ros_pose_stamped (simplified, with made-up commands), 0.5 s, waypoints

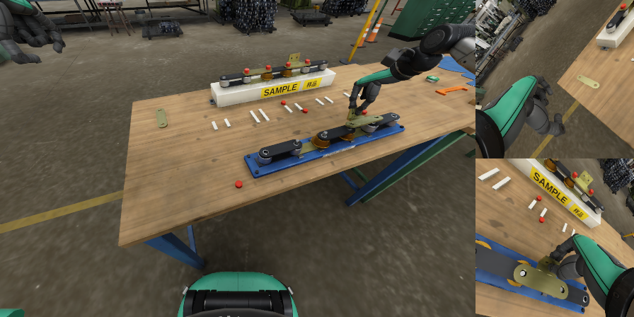R 622 -393 85, -16 -4 -99, 95 27 -16, 0, tips 15 40 124, 24 53 126, 6 55 125, -10 43 56, -22 42 51. L 547 407 261, 0 0 -100, -100 1 0, 29, tips 17 -16 107, 17 -77 108, 6 -44 74, -10 -40 66, -21 -40 60. Base. Head 0 40. Camera 163 0 389, 64 0 -77, 0 -100 0
right_pose: {position: {x: 0.6224, y: -0.3927, z: 0.0848}, orientation: {x: -0.602, y: -0.795, z: 0.064, w: 0.050}}
right_gripper: {position: 0.0000}
right_thumb: {thumb_x: 0.0152, thumb_y: 0.0396, thumb_z: 0.1241}
right_index: {index_x: 0.0239, index_y: 0.0533, index_z: 0.1263}
right_middle: {middle_x: 0.0061, middle_y: 0.0548, middle_z: 0.1253}
right_ring: {ring_x: -0.0101, ring_y: 0.0434, ring_z: 0.0557}
right_little: {little_x: -0.0219, little_y: 0.0418, little_z: 0.0512}
left_pose: {position: {x: 0.5474, y: 0.4067, z: 0.2607}, orientation: {x: -0.705, y: 0.709, z: -0.001, w: 0.001}}
left_gripper: {position: 0.0291}
left_thumb: {thumb_x: 0.0165, thumb_y: -0.0164, thumb_z: 0.1067}
left_index: {index_x: 0.0166, index_y: -0.0773, index_z: 0.1080}
left_middle: {middle_x: 0.0063, middle_y: -0.0438, middle_z: 0.0740}
left_ring: {ring_x: -0.0097, ring_y: -0.0399, ring_z: 0.0661}
left_little: {little_x: -0.0211, little_y: -0.0395, little_z: 0.0597}
base: {forward: 0.0000, left: 0.0000, turn_left: 0.000}
head: {pan: 0.002, tilt: 0.697}

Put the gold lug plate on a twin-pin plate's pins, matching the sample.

right_pose: {position: {x: 0.6197, y: -0.3941, z: 0.0880}, orientation: {x: -0.599, y: -0.798, z: 0.054, w: 0.045}}
right_thumb: {thumb_x: 0.0179, thumb_y: 0.0590, thumb_z: 0.1163}
right_index: {index_x: 0.0215, index_y: 0.0415, index_z: 0.1209}
right_middle: {middle_x: 0.0055, middle_y: 0.0459, middle_z: 0.1209}
right_ring: {ring_x: -0.0102, ring_y: 0.0437, ring_z: 0.0555}
right_little: {little_x: -0.0214, little_y: 0.0414, little_z: 0.0516}
left_pose: {position: {x: 0.5471, y: 0.4066, z: 0.2613}, orientation: {x: -0.705, y: 0.709, z: -0.001, w: 0.001}}
left_gripper: {position: 0.0287}
left_thumb: {thumb_x: 0.0164, thumb_y: -0.0163, thumb_z: 0.1066}
left_index: {index_x: 0.0166, index_y: -0.0774, index_z: 0.1080}
left_middle: {middle_x: 0.0063, middle_y: -0.0438, middle_z: 0.0742}
left_ring: {ring_x: -0.0097, ring_y: -0.0398, ring_z: 0.0660}
left_little: {little_x: -0.0209, little_y: -0.0395, little_z: 0.0598}
base: {forward: -0.0001, left: -0.0001, turn_left: 0.000}
